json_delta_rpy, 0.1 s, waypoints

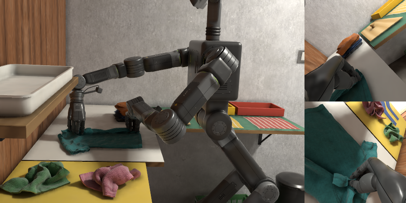R 580 -19 834, 5 -30 -95, -16 94 -30, 0, tips 17 39 125, 22 52 126, 2 48 124, -12 47 122, -27 49 109. L 318 -91 827, 0 -30 -95, -1 95 -30, 0, tips 12 -50 122, 21 -45 124, 4 -53 126, -12 -47 121, -28 -48 109. Base. Camera 391 1409 1283, -9 -97 -20, -100 8 5

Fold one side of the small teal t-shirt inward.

{"right": {"position": {"x": 0.2, "y": 3.9, "z": -5.2}, "rotation": {"roll": -0.3, "pitch": -0.2, "yaw": 0.3}, "grip": 0.01, "thumb": {"thumb_x": 2.9, "thumb_y": 36.4, "thumb_z": -19.5}, "index": {"index_x": -3.7, "index_y": -22.3, "index_z": -10.3}, "middle": {"middle_x": 2.0, "middle_y": -7.8, "middle_z": -4.9}, "ring": {"ring_x": 0.0, "ring_y": 0.6, "ring_z": 0.0}, "little": {"little_x": 0.3, "little_y": 0.3, "little_z": -0.3}}, "left": {"position": {"x": -0.5, "y": 1.9, "z": -0.9}, "rotation": {"roll": -0.3, "pitch": 0.2, "yaw": 0.2}, "thumb": {"thumb_x": 7.0, "thumb_y": -28.0, "thumb_z": -16.0}, "index": {"index_x": -3.2, "index_y": 15.8, "index_z": -8.6}, "middle": {"middle_x": 1.0, "middle_y": 13.1, "middle_z": -6.7}, "ring": {"ring_x": 0.1, "ring_y": -1.1, "ring_z": 0.6}, "little": {"little_x": 0.1, "little_y": 0.0, "little_z": 0.0}}, "base": {"forward": 0.0, "left": 0.1, "turn_left": 0.0}}
